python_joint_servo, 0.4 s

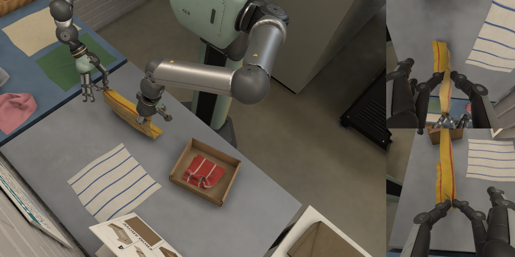R joints 104 65 -122 115 -41 23 141, 464 -193 182, 0 62 -79, 100 2 1, 0, tips 0 -6 145, 23 78 145, 0 9 148, -23 87 141. L joints 106 23 -113 112 -59 8 -2, 467 35 184, 1 -17 -99, 100 1 1, 0, tips 0 8 146, 23 -77 145, 0 -9 148, -23 -77 145. Torso joints 790. Base. Camera 903 499 1202, -44 -26 -86, -62 78 8
right.servo_j([1.822, 1.142, -2.133, 2.002, -0.714, 0.395, 2.460])
right.gripper.move(0.000)
right.move_thumb(0.000, -0.006, 0.145)
right.move_index(0.023, 0.078, 0.145)
right.move_middle(0.000, 0.009, 0.148)
right.move_ring(-0.023, 0.087, 0.141)
left.servo_j([1.856, 0.410, -1.977, 1.954, -1.035, 0.132, -0.026])
left.gripper.move(0.000)
left.move_thumb(0.000, 0.008, 0.146)
left.move_index(0.023, -0.077, 0.145)
left.move_middle(0.000, -0.009, 0.148)
left.move_ring(-0.023, -0.077, 0.145)
torso.move(0.790)
base.move(0.000, 0.000, 0.000)

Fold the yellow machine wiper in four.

right.servo_j([1.781, 1.063, -2.158, 1.889, -0.652, 0.420, 2.439])
right.move_thumb(0.000, 0.011, 0.136)
right.move_middle(0.000, -0.019, 0.133)
right.move_ring(-0.023, 0.089, 0.140)
left.servo_j([1.814, 0.382, -2.009, 1.845, -1.007, 0.132, -0.106])
left.move_thumb(0.000, -0.011, 0.136)
left.move_middle(0.000, 0.019, 0.132)
torso.move(0.789)
